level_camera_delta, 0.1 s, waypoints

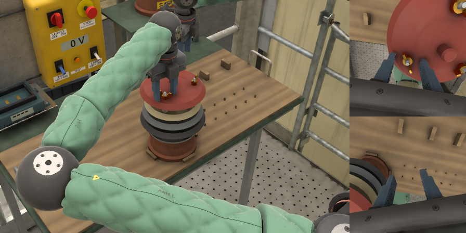R 41 790 1225, 0 100 0, 45 0 90, 46. L -18 763 969, 0 100 0, 82 0 57, 46. Base. Camera 1043, 1 66 75, 100 -1 0

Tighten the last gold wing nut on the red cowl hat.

R500500500500498500500 L498480498500498500500 B500500500
